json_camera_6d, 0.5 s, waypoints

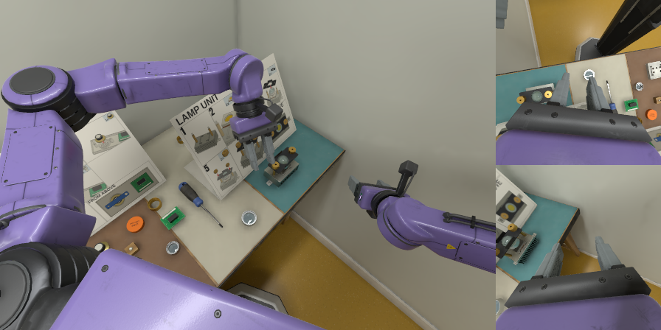R 318 51 607, 14 -27 95, 98 15 -10, 62. L 36 -9 556, 24 87 44, -90 36 -23, 34. Base. Head 18 56. Camera 675, 0 -56 -83
{"right": {"position": [0.318, 0.051, 0.607], "rotation": [0.120, -0.951, -0.283, 0.983, 0.154, -0.101], "gripper": 0.062}, "left": {"position": [0.036, -0.009, 0.556], "rotation": [0.361, 0.342, -0.868, -0.902, 0.364, -0.232], "gripper": 0.034}, "base": [0.000, 0.000, 0.000], "head": [0.316, 0.976]}

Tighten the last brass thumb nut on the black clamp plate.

{"right": {"position": [0.318, 0.051, 0.607], "rotation": [0.120, -0.951, -0.284, 0.983, 0.154, -0.102], "gripper": 0.062}, "left": {"position": [0.019, -0.002, 0.521], "rotation": [0.545, -0.021, -0.838, -0.639, 0.637, -0.432], "gripper": 0.034}, "base": [0.000, 0.000, -0.001], "head": [0.313, 0.974]}
